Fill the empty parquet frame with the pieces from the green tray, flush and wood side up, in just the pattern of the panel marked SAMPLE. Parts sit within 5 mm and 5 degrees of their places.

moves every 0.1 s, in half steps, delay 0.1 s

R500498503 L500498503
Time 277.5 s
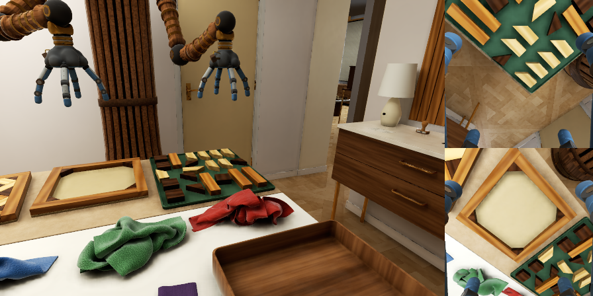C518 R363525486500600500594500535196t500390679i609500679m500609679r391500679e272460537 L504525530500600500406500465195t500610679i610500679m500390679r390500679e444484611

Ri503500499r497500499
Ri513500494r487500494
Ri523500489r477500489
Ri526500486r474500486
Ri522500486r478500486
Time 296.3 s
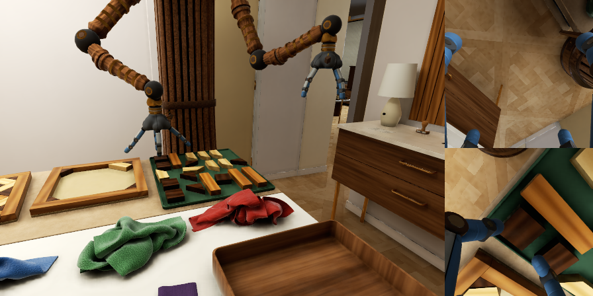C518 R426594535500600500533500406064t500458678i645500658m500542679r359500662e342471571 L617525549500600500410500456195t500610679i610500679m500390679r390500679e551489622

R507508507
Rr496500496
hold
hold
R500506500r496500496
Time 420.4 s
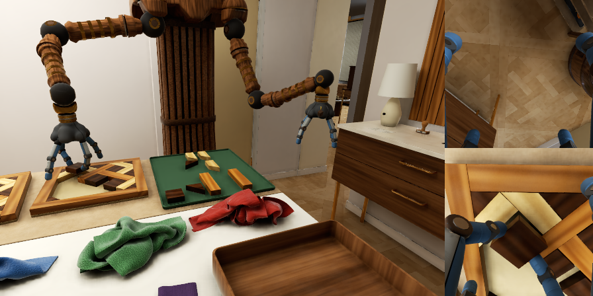C518 R354593486500600500593500462054t500463679i616500677m500537678r384500677e312464562 L617580549500600500410500456195t500610679i610500679m500390679r390500679e551544622

hold
hold
R501498501503500506500
R506502500506500516500
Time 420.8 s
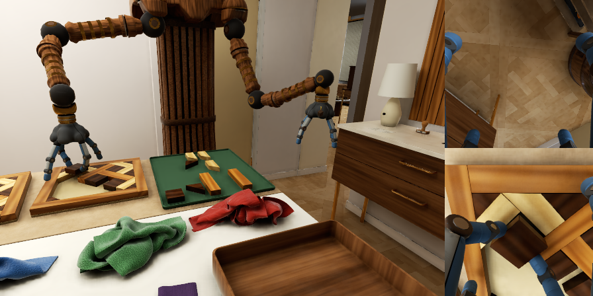C518 R354593486500600500592500461054t500463679i616500677m500537678r384500677e312465562 L617580549500600500410500456195t500610679i610500679m500390679r390500679e551544622

R507504499506500516500
R506506500504500510500
R503506503
R505502506
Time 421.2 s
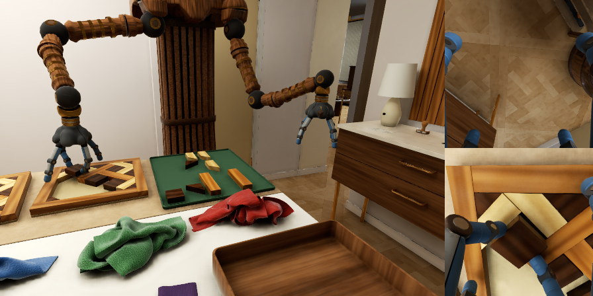C518 R354595485490599504592510461054t500463679i616500677m500537678r384500677e316464555 L617581549500600500410500457195t500610679i610500679m500390679r390500679e551544622

R507498505
R506498503500498500500
R501500501499498496500
R498502504496500490500
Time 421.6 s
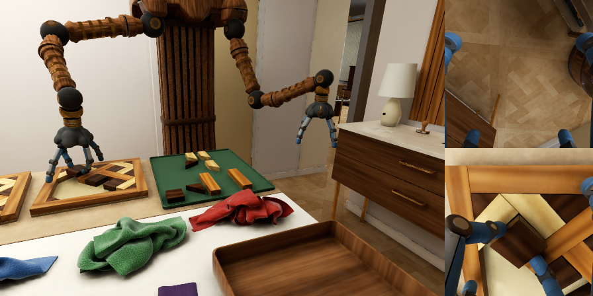C518 R355596486490599504592511462054t500463679i616500677m499537678r384500677e316465555 L617580549500600500410500456195t500610679i610500679m500390679r390500679e551544622

R497502506494500487500
R497502506495500488500
R497502506496500493500
R500502503
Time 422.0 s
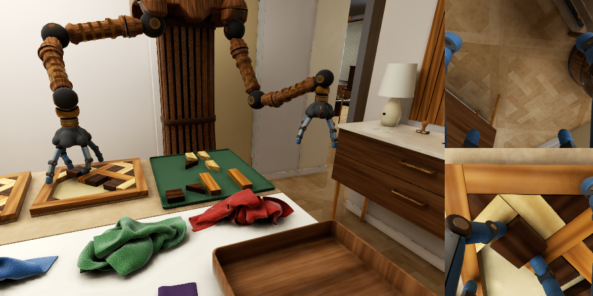C518 R355597486498600501592502462054t500463679i616500677m499537678r384500677e313467560 L617580549500600500410500456195t500610679i610500679m500390679r390500679e551544622

R501500501499500499500
hold
R500496503
hold
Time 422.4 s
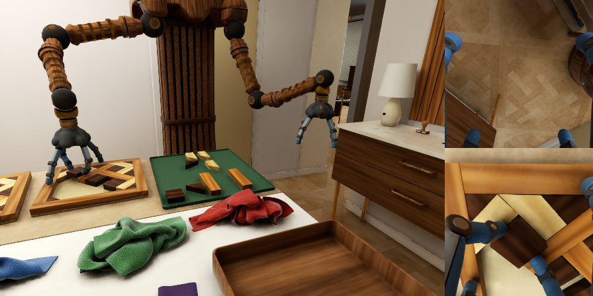C518 R355597486500600500593500462054t500463679i616500677m499537678r384500677e312468561 L617580549500600500410500456195t500610679i610500679m500390679r390500679e551544622

hold
R501498504
R500498506
Re503494492
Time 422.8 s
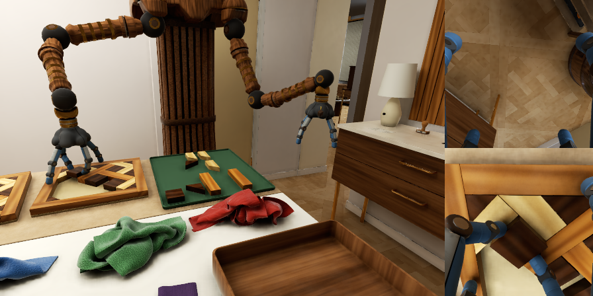C518 R355597486500600500592500462054t500463679i616500677m499537678r384500677e312468562 L617580549500600500410500456195t500610679i610500679m500390679r390500679e551544622

hold
R501496501
Rt500511496m501486495r501500500
R501498501t500504498m500494498
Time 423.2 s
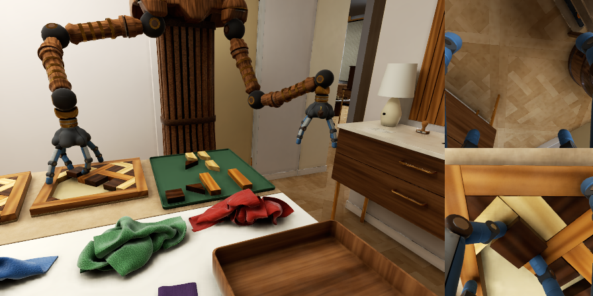C518 R355597486500600500593500462054t500463678i616500677m499537678r384500677e312467561 L617580549500600500410500456195t500610679i610500679m500390679r390500679e551544622

Rt500499500m500501500r499500500
Rr499500500
R500494503t500498500m500501500
R500488503t500498500m500502500
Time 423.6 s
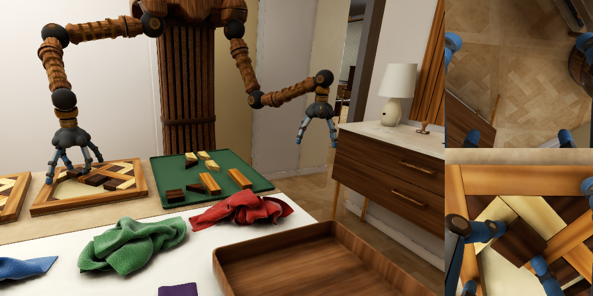C518 R355597486500600500593500462058t500462679i616500677m500539679r383500677e312467561 L617580549500600500410500456195t500610679i610500679m500390679r390500679e551544622

R503482503t500497500
R508480506i510500495m500503500r491500495
R515480511500498500500i517500491r484500491
R533482518500494500500i517500491r479500487
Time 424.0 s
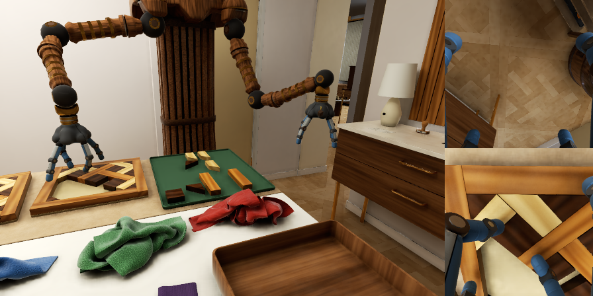C518 R356593487500600500593500463063t500459679i623500673m500541679r376500674e312464562 L617580549500600500410500456195t500610679i610500679m500390679r390500679e551544622

R550486528500490500500i516500489r481500487
R570490539500488500500i514500489r487500490
R586494546500486500500i512500491r491500493e512500478
R594496550500484500500e517502471
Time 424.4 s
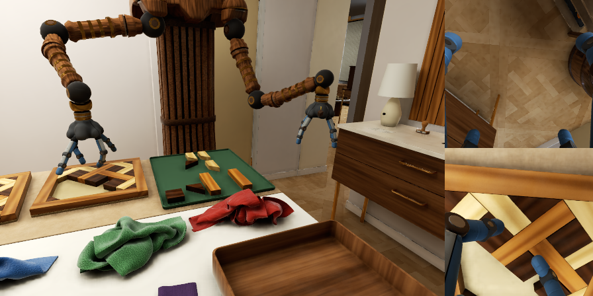C518 R368592493500600500595500470064t500458679i640500662m500542679r358500661e312464561 L617580549500600500410500456195t500610679i610500679m500390679r390500679e551544622

R598496551500482500500i504500497r497500497e521508467
R600498553501482499500
R598500554501484499500
R597498552500484500500i502500498
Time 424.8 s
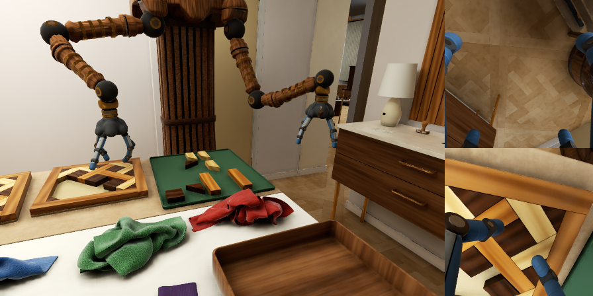C518 R390591505500600500598500483064t500458679i644500659m500542679r355500658e316465555 L617580549500600500410500456195t500610679i610500679m500390679r390500679e551544622

R597498552500482500500
R600498553501482499500e546528450
R600498553503484500500e551528446
R598498554500484500500e553532449
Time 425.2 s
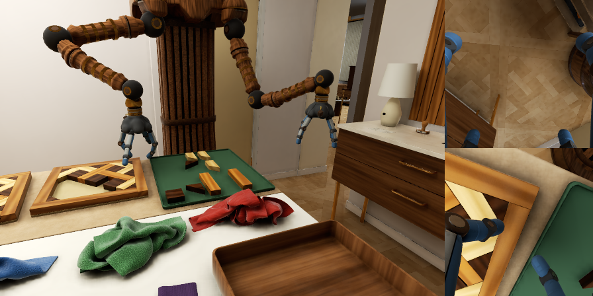C518 R415591517500600500600500497064t500458679i644500659m500542679r354500658e326472544 L617580549500600500410500456195t500610679i610500679m500390679r390500679e551544622

R597498552500482500500
R597498552500482500500
R600498553500482500500
R600500553500482500500
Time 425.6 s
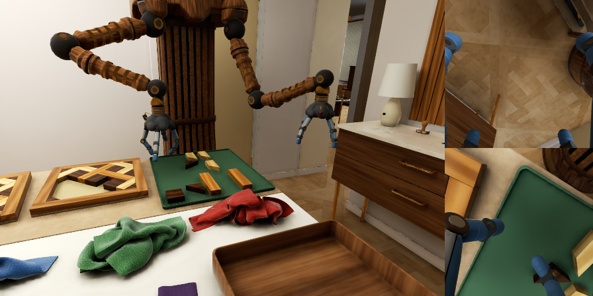C518 R434591527500600500600500509064t500458679i644500659m500542679r354500658e336478535 L617580549500600500410500456195t500610679i610500679m500390679r390500679e551544622

R597500552501484499500
R598498551501484499500
R598498551500482500500
R593500551500482500500
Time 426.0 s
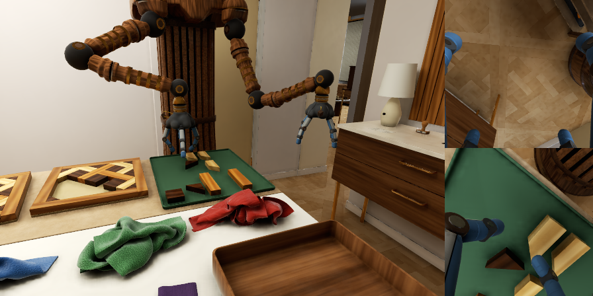C518 R456591539500600500597500522064t500458679i644500659m500542679r354500658e355488525 L617580549500600500410500456195t500610679i610500679m500390679r390500679e551544622

R586502546499486499500
R572506540499488499500e582526480
R555510531500490500500
R536512521501494499500
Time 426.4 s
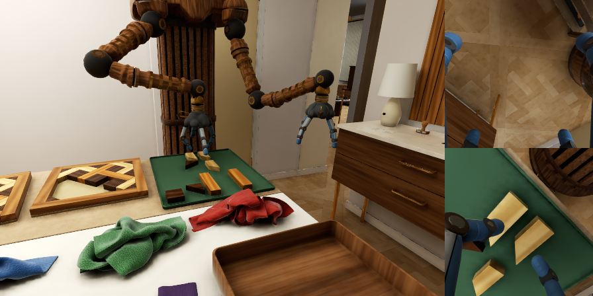C518 R473593548499600500594501533064t500458679i644500659m500542679r354500658e376495519 L617580549500600500410500456195t500610679i610500679m500390679r390500679e551544623

R519514515500496497500
R508510506
R501504501
hold
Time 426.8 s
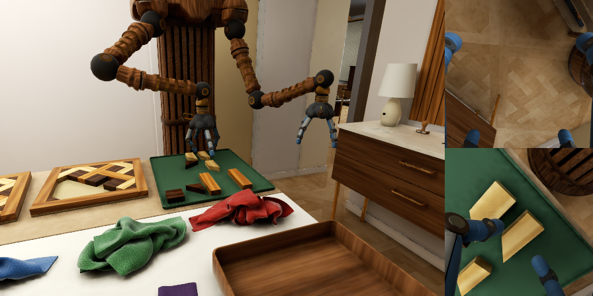C518 R478595550500600500594500535064t500458679i644500659m500542679r354500658e382499519 L617580549500600500410500457195t500610679i610500679m500390679r390500679e551544623

hold
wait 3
R497500500
hold
hold
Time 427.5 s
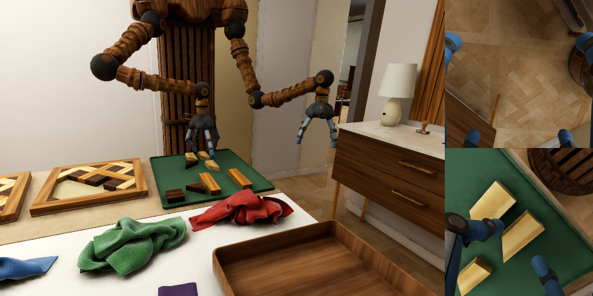C518 R477596550500600500594500535064t500458679i644500659m500542679r354500658e382499519 L617580549500600500410500456195t500610679i610500679m500390679r390500679e551544623

hold
R500500503t500504500i502500498m500495500
R500502503t500505500
R501504501t500505500m500495500
R501504501t500505500m500495500
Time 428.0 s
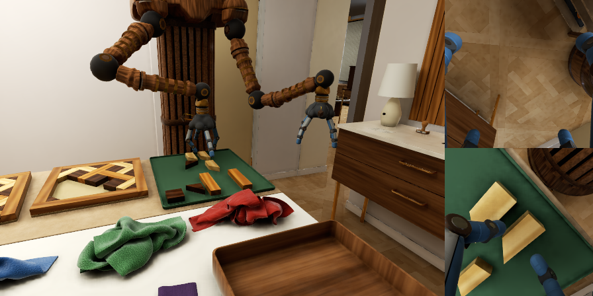C518 R477596550500600500594500535055t500463679i643500660m500538679r354500658e382499519 L617580549500600500410500456195t500610679i610500679m500390679r390500679e551544623

R500502503t500505500m500495500
R500502503t500502499m500497499
R499504501t500506498i501500499m500491497r503500503
R499506501t500501500i503500497m500497499r500500501
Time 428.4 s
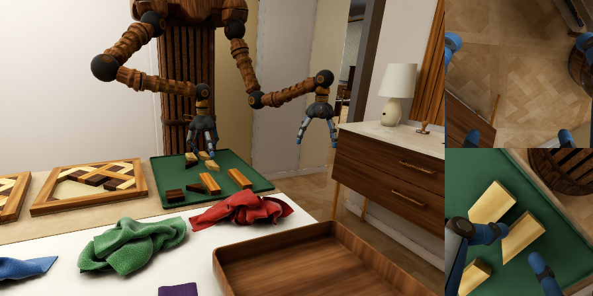C518 R478597550500600500594500535047t500467678i643500660m500533679r354500658e382499519 L617580549500600500410500456195t500610679i610500679m500390679r390500679e551544623

R500512503t500505498i501500499m500492497r503500503
R500520503t500498501i504500496m500502501r499500499
R499518501t500502499i503500497m500497499r501500500
R500512500t500498502i504500496m500504503r496500496
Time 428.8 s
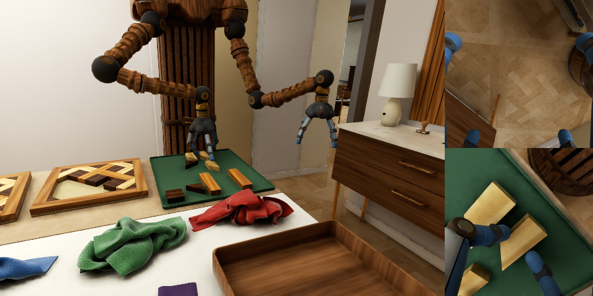C518 R478601550500600500594500535039t500470677i642500661m500528677r358500661e382501520 L617580549500600500410500456195t500610679i610500679m500390679r390500679e551544623

R499506501i503500497m500503502
Rt500498501r497500497
Ri503500497r497500497
Ri503500497
Rt500503500i505500495m500497500r494500495
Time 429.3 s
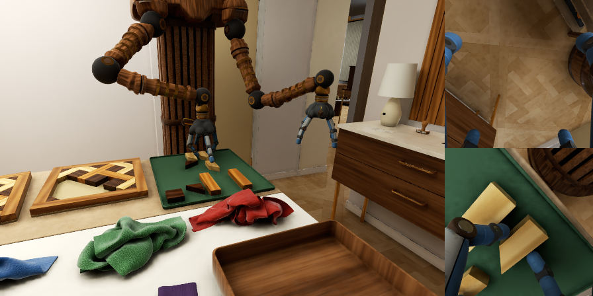C518 R477602550500600500594500535044t500468679i640500663m500531679r361500663e382501520 L617580549500600500410500456195t500610679i610500679m500390679r390500679e551544623

Rt500504500m500495500
Rt500504500
Rt500501500m500498499
Rt500505498i505500496m500492496r501500500
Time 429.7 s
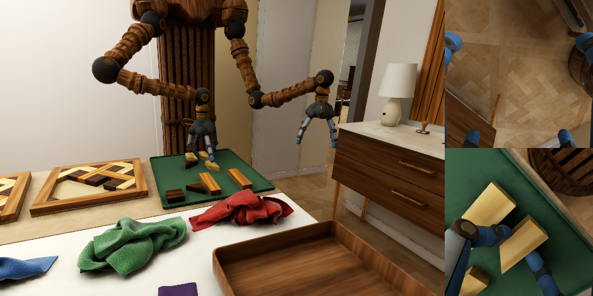C518 R477602550500600500594500535038t500471679i640500663m500528679r355500658e382501520 L617580549500600500410500456195t500610679i610500679m500390679r390500679e551544623

Rt500509496i501500499m500486493r505500504
R501498501t500512494i496500503m500483491r508500507
R501490501i492500506m500484492r508500506
R499480501t500512494i493500505r508500506
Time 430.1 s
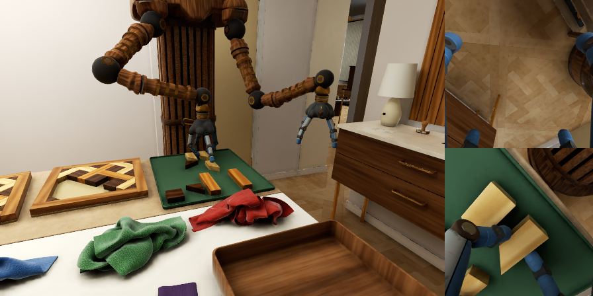C518 R478602550500600500594500535034t500473678i636500666m500526678r360500662e382501520 L617580549500600500410500456195t500610679i610500679m500390679r390500679e551544623

R499470501i496500502r508500506
R499466501i499500500r508500505
R493468495500498500500r508500505
R485470487500496500500i504500498r508500505
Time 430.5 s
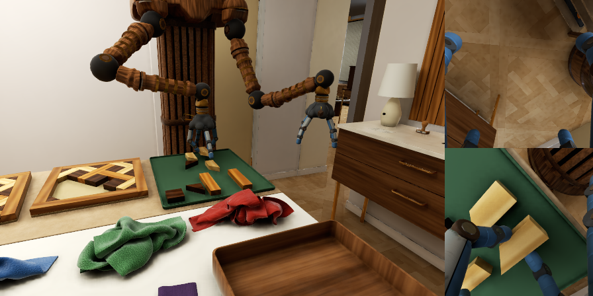C518 R477595550500600500593500535034t500473678i625500674m500526678r370500670e382499519 L617580549500600500410500456195t500610679i610500679m500390679r390500679e551544623

R473476470500492500500r508500504
R462484456500488500500
R447488440501486501500
R435492426501482501500i499500500r505500502e442438496
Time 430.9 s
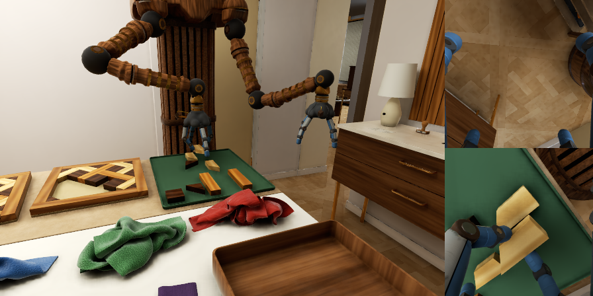C518 R471591542500600500591500542034t500473678i629500671m500526678r379500675e375492518 L617580549500600500410500456195t500610679i610500679m500390679r390500679e551544623

R428496422500480500500e441436500
R429498419500480500500i497500501r504500502e445440505
R429498419500482500500i495500503e450446508
R429498419500482500500i493500504e454448509
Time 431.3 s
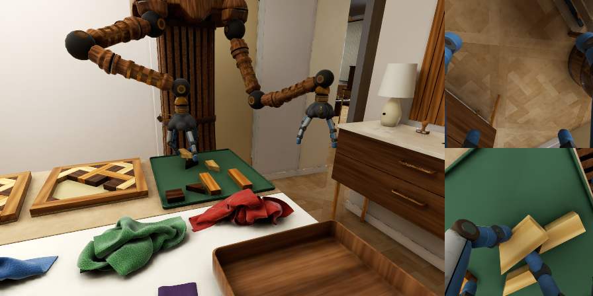C518 R455590523500600500583500556034t500473678i626500672m499526678r383500677e362478518 L617580549500600500410500456195t500610679i610500679m500390679r390500679e551544623

R429498419500480500500
R430498418499480501500
R430498418497480500500
R429496419497480500500
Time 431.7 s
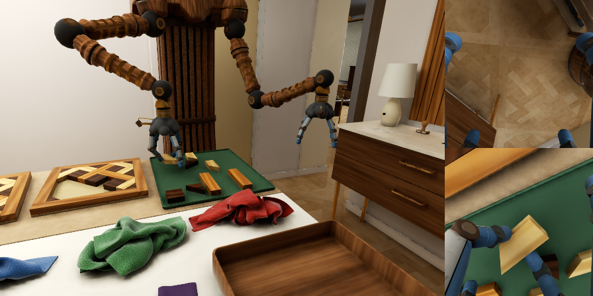C518 R439590504500600500573500568034t500473678i620500675m499526678r384500677e352468520 L617580549500600500410500456195t500610679i610500679m500390679r390500679e551544623

R430496420500480500500e481470506
R430498420500480500500e486474505
R429498419499480501500e487484506
R429496419499480501500e491492505
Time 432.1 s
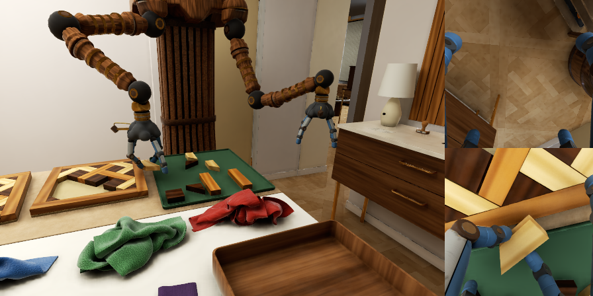C518 R423590486500600501562499579034t500473678i620500676m500526678r384500677e346461523 L617580549500600500410500456195t500610679i610500679m500390679r390500679e551544623

R431496419500480500500e497500503
R433498421497480500500e499504501
R434500425497482500500e501506499
R438500432499484501500
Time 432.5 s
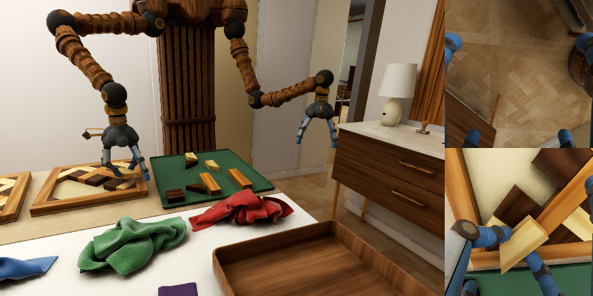C518 R406591465500600501547499588034t500473678i620500676m500526678r384500677e344460524 L617580549500600500410500456195t500610679i610500679m500390679r390500679e551545623

R452502444499486501500
R464508460499488501500
R477512475
R488510487497498500500
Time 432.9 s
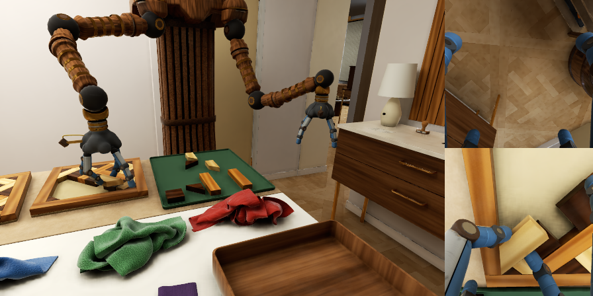C518 R397592455500600501539499592034t500473678i620500676m500526678r384500677e344463524 L617580549500600500410500456195t500610679i610500679m500390679r390500679e551545622

R496506496497498500500i499500500m501485493
hold
hold
R501496504i497500501m500485493
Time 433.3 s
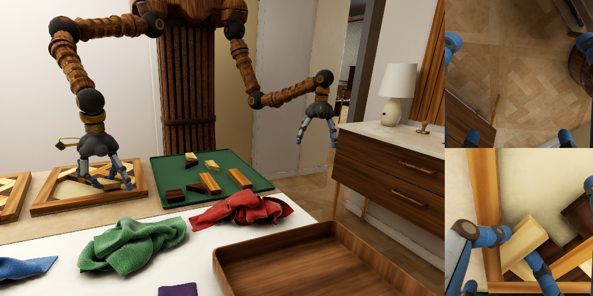C518 R396594454500600500538500592034t500473678i619500676m500526678r384500677e345465524 L617580549500600500410500456195t500610679i610500679m500390679r390500679e551545622

R501498504
R501502504
R503506503
R501508501
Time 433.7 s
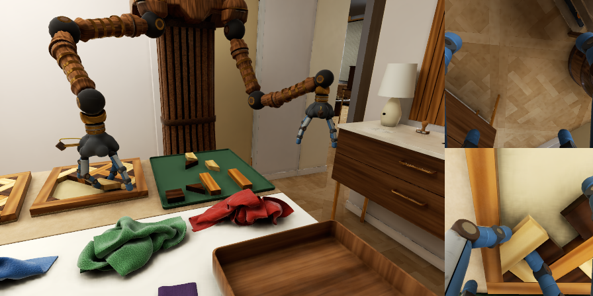C518 R396595454500600500538500592034t500473678i617500677m500526678r384500677e345465524 L617580549500600500410500456195t500610679i610500679m500390679r390500679e551545622

R501510501e515508492
R504508504500502500500
R508502506
R511500506
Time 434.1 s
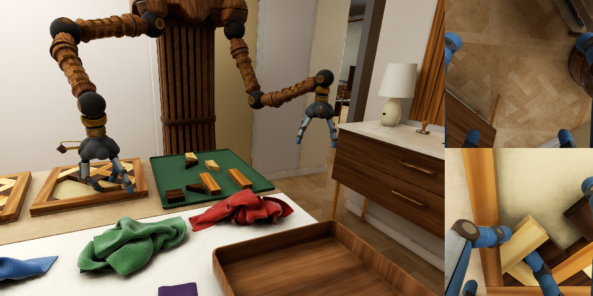C518 R397597454500600500539500592034t500473678i617500677m500526678r384500677e346466524 L617580549500600500410500456195t500610679i610500679m500390679r390500679e551544623

R510500505
R507500505
hold
hold
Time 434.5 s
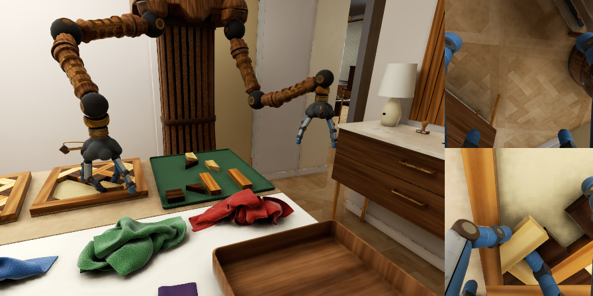C518 R399597454500600500539500592034t500473678i617500677m500526678r384500677e347467523 L617580549500600500410500456195t500610679i610500679m500390679r390500679e551544623

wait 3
R501496504
hold
hold
Rt500509496m500489495
R503498503t500503499m500496499
R503496503t500499500m500501500
R501492504t500499500m500501500
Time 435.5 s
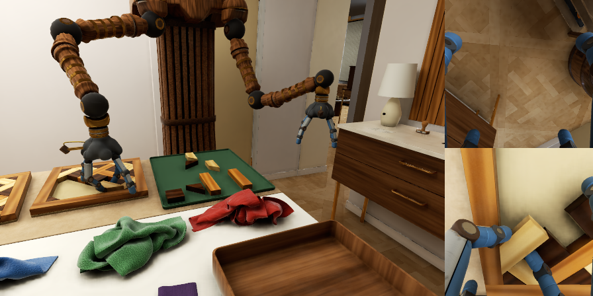C518 R399597454500600500539500592035t500473678i617500677m500527678r384500677e347467523 L617580549500600500410500456195t500610679i610500679m500390679r390500679e551544623

R500486503t500498499m500502499
R503482503t500498499m500502499
R511480503500502500500t500498500i504500498m500503500r496500498
R522480507500506500500i516500491r484500491
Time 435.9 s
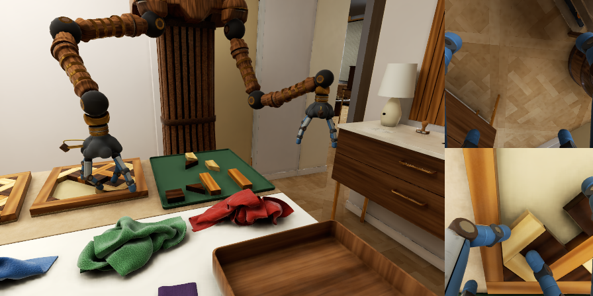C518 R399595455500600500539500592039t500470678i617500677m500529678r384500677e346465524 L617580549500600500410500456195t500610679i610500679m500390679r390500679e551544623

R543482512500510500500t500499501i520500489m500502501r480500489
R560486515500516500500i520500488r480500488e531490477
R581490521500520500500i515500489r485500489
R599492523500524500500m500501500r490500492
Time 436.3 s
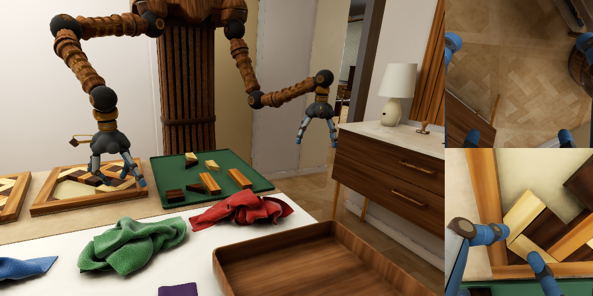C518 R408592457500600500547500588043t500469679i636500666m500531679r365500667e349463521 L617580549500600500410500456195t500610679i610500679m500390679r390500679e551545623

R608496526500528500500e564512466
R612498528500528500500i505500496e571512465
R612498528500528500500r496500497e571514468
R611498529500528500500i505500496e571514471
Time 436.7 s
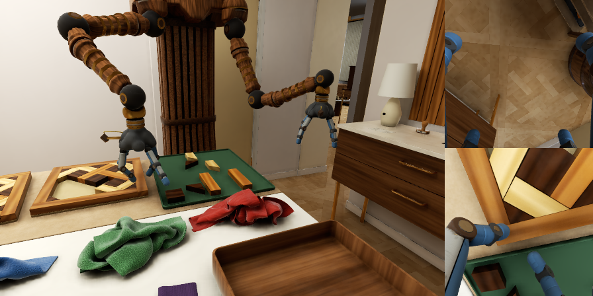C518 R431591462500600500564500577044t500468679i642500661m500532679r356500660e361463515 L617580549500600500410500456195t500610679i610500679m500390679r390500679e551544623

R609496528500528500500i502500498e573516474
R612496528500528500500e579520477
R612498528500526500500i501500499e582520480
R609500528500526500500e586520481
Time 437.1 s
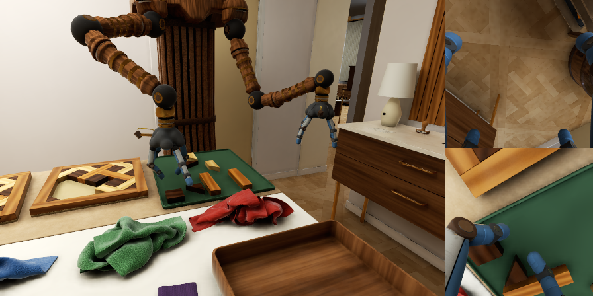C518 R459591468500600500581500558044t500468679i644500660m500532679r355500659e381467508 L617580549500600500410500456195t500610679i610500679m500390679r390500679e551544623

R605500526499526499500e584520485
R597500523499524499500e578522491
R577506519500520500500e567522496
R559510517500514500500t500499500e558522498
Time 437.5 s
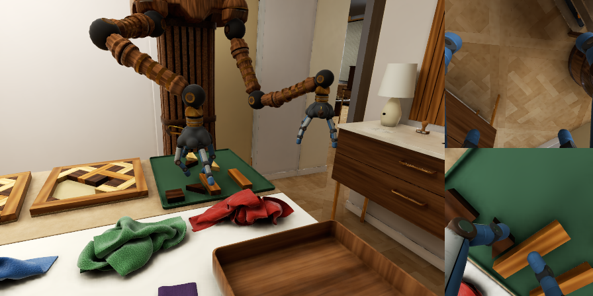C518 R479592473500600500590500543044t500468679i644500659m500532679r355500659e394470506 L617580549500600500410500456195t500610679i610500679m500390679r390500679e551544623

R536512510499508499500e538516500
R520514507499504499500
R507508505
hold
